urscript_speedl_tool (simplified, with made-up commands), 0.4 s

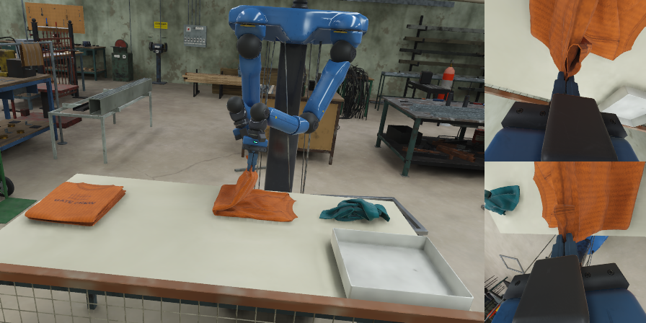R 76 517 1540, 39 90 -19, -92 40 3, 6. L 68 516 1333, -9 98 -20, 100 9 0, 7. Base. Camera 736, 2 35 94, 100 -6 0

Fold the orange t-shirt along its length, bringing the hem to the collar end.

right: speedl(in_tool([-0.001, 0.005, -0.004, 0.00, 0.00, 0.00]), a=5)
right: rq_move(244)
left: speedl(in_tool([-0.001, -0.008, 0.000, 0.00, 0.00, 0.00]), a=5)
left: rq_move(243)
set_base([0.000, 0.011, 0.000])
